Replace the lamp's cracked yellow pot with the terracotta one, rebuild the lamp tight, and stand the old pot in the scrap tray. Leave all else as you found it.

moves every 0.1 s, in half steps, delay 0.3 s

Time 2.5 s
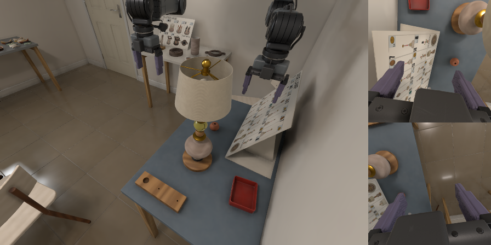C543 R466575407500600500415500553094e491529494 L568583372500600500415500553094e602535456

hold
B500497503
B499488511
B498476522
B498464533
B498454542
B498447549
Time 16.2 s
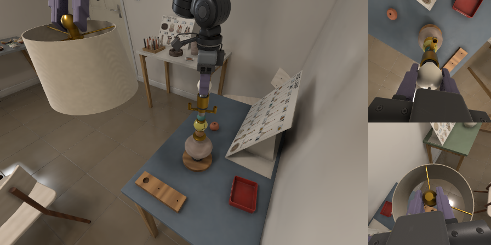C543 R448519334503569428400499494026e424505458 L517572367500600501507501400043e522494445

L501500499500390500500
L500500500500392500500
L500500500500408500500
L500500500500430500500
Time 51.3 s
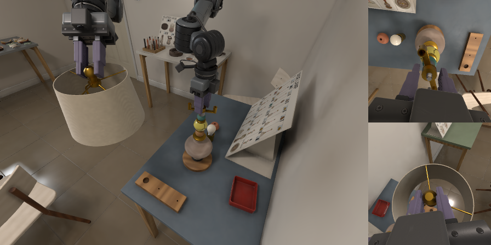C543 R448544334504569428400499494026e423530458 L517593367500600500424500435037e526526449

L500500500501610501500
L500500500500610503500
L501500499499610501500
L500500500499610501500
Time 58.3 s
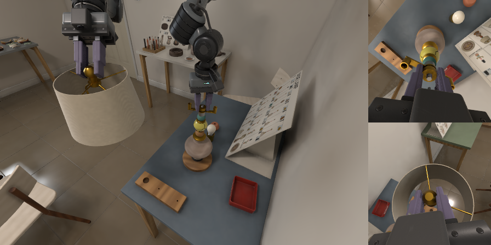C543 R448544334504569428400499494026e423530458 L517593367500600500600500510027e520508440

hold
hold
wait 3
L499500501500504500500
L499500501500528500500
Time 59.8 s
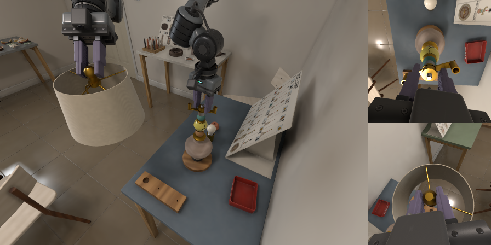C543 R448544334504569428400499494026e423530458 L517592367500600500550500414037e520513442

L500500500501610501500
L500500500501612501500
L501500499499612501500e519538520
L500500500499612501500
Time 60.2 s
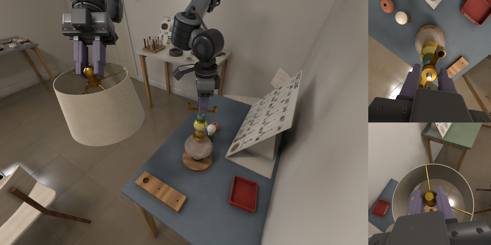C543 R448544334504569428400499494026e423530458 L517592367500600501479501402037e522518445

L499502501500610500500
L499500499500610500500
L501500499500610500500
L500500500500610500500
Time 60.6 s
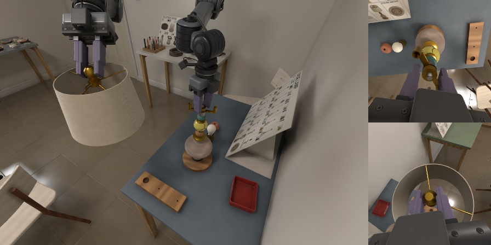C543 R448544334504569428400499494026e423530458 L517593367500600500412500452037e526526449

L500500500499610501500
L500500500500610503500
L501500499501610501500
L500500497500610500500
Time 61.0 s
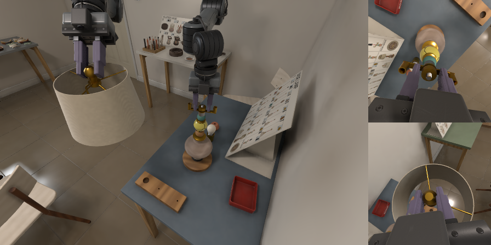C543 R448544334504569428400499494026e423530458 L517593367500600500406500535037e532533453

L500500497499610501500
L500500500499610501500
L500500500499610501500
L500500500500610500500
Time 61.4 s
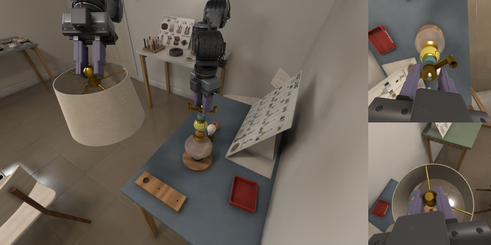C543 R448544334504569428400499494026e423530458 L517593367500600501464500593037e535535455

L500500500500610500500
L499500499500610500500
L500500500501610501500
L500498500501610501500e506490489
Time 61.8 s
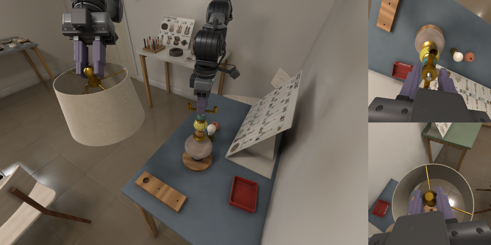C543 R448544334504569428400499494026e423530458 L517593367500600500547500589037e538536455

L499498499499612501500
L497500500499610501500
L501500499500606500500
L501500499500592500500
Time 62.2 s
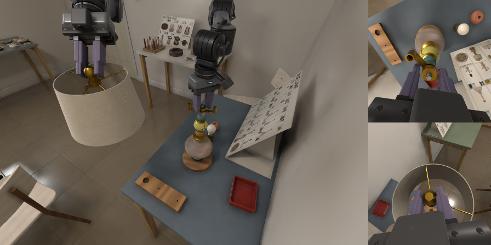C543 R448544334503569428400499494026e423530458 L517593367500600500597500523037e539533452

L500500500501570501500
L499500501501538501500
L501498499500512500500
hold
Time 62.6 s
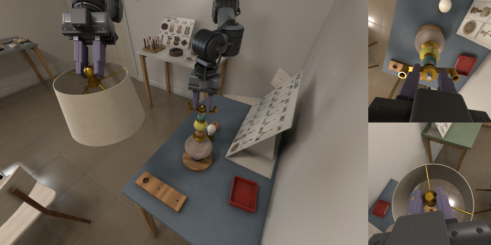C543 R448544334504569428400499494026e423530458 L517593367500600500589500455037e542528447

L500500500
L500500500500498500475
hold
hold
hold
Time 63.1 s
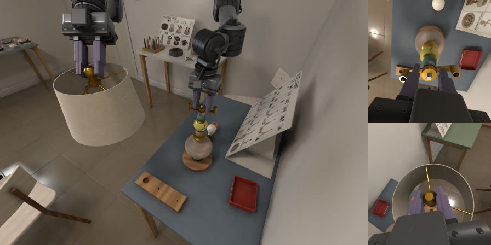C543 R448544334504569428400499494026e423530458 L517593367500600500587500450037e542528446

hold
hold
L499500499500496500500
L499500499500472500500
L499500499500444500500
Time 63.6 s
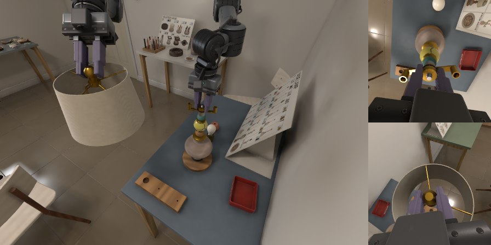C543 R448544334504569428400499494026e423530458 L517593367500600500587500451027e542528447

L499500499500416500500e487526524
L499500499500396500500
L499500499500390500500
L499500499500388500500
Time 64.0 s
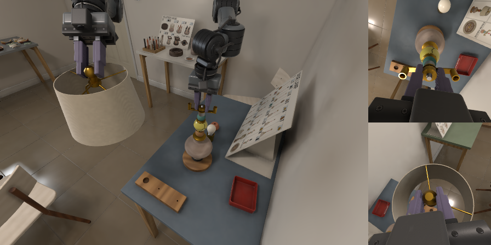C543 R448544334504569428400499494026e423530458 L517593367500600500598500478027e541531449

L500500500500388500500
L500500500500388500500
L500500500500388500500
L500500500500388500500
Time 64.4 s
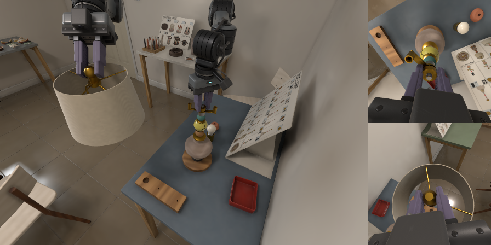C543 R448544334504569428400499494026e423530458 L517593367500600500582500558027e538535454

L500500500500390500500
L500500500500390500500
L500500500501390499500
L500500500500390500500
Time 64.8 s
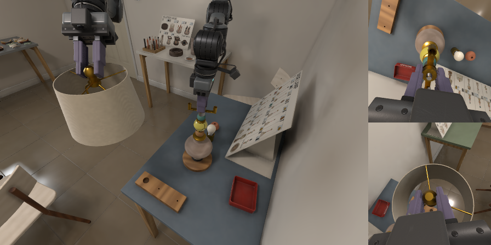C543 R448544334504569428400499494026e423530458 L517592367500600500509500600027e536536455

L500500500500390500500e482486490
L500500500501390501500
L500500500500388500500
L500500500500388500500
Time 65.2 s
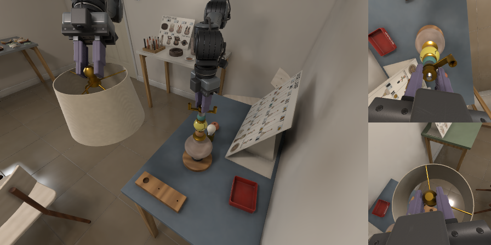C543 R448544334504569428400499494026e423530458 L517592367500600500431500573027e534535454

L500500500501390501500
L500500500501390501500
L500500500500388500500
L500500500500388500500
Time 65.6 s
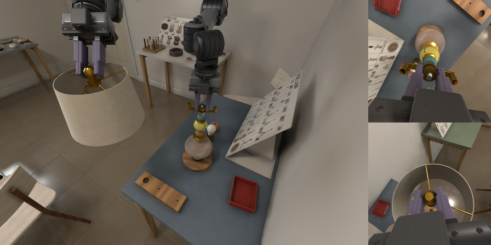C543 R448544334504569428400499494026e423530458 L517592367500600500400500496027e529530451

L500500500500390500500
L500500500500390500500
L500500500500390500500
L500500500500390500500
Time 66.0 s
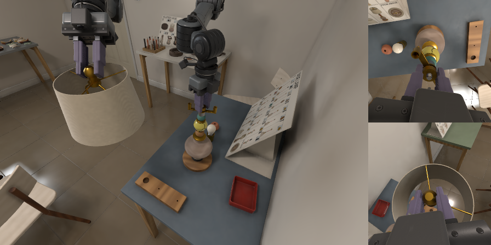C543 R448544334503569428400499494026e423530458 L517592367500600500437500422027e524522447

L500500500500390500500
L500500500500390500500
L500500500500390500500
L500500500500388500500
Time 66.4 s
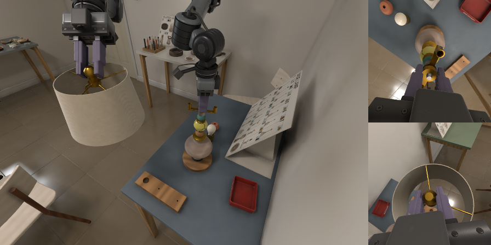C543 R448544334503569428400499494026e423530458 L517592367500600500517500401027e521516443

L500500500500388500500
L499500499500392500500
L499500499500408500500
L500500500500430500500
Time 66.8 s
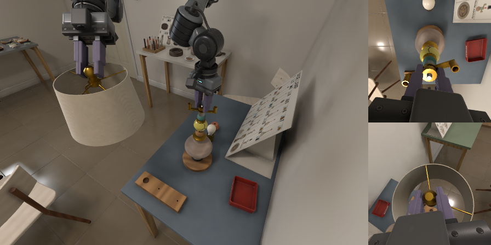C543 R448544334503569428400499494026e423530458 L517592367500600500585500448027e520511441

L501500499500462500500
L501500499500488500500
L501500499500498500500
hold
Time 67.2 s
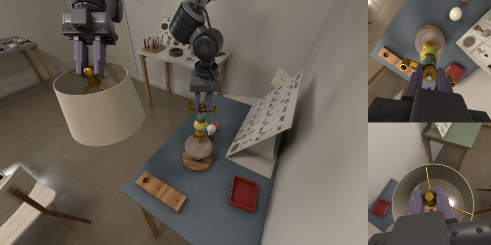C543 R448544334504569428400499494026e423530458 L517592367500600500600500508027e520508440

L500500500500500500510
hold
hold
hold
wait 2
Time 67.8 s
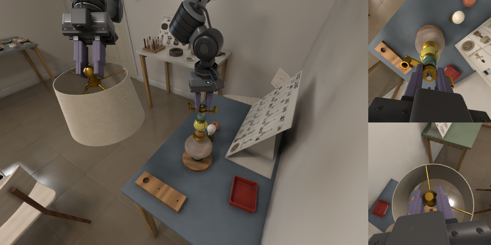C543 R448544334504569428400499494026e423530458 L517592367500600500600500510027e520509440

L500500497500504500500
L500500497500528500500
L500498500500558500500e500512506
L499500501500584500500
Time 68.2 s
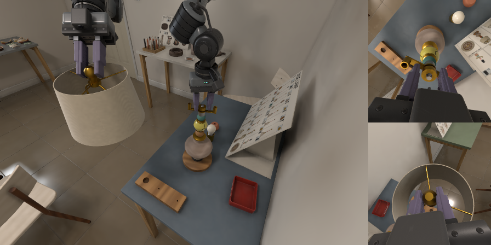C543 R448544334504569428400499494026e423530458 L517592367500600500600500510037e520508440

L499502501500602500500
L500500500500610500500
L501500499500612500500
L500500500500612500500e505524511
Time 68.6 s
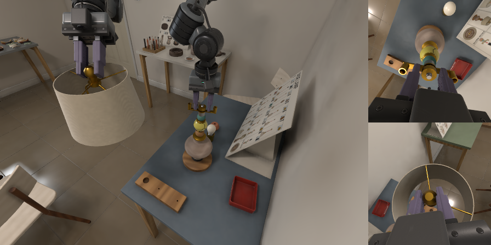C543 R448544334504569428400499494026e423530458 L517592367500600500592500461037e520511441

L500500500500610500500
L500500500501610501500
L499500499501610501500
L499500499499612501500
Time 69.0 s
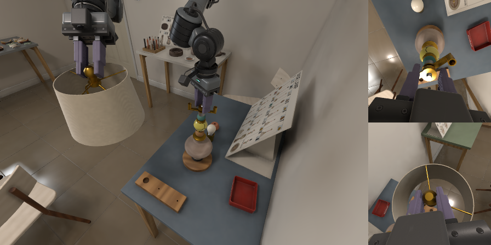C543 R448544334504569428400499494026e423530458 L517592367500600500531500405037e521516444

L500500500499612501500e519540520
L501500501500610500500
L501500499500610500500
L499500499500610500500
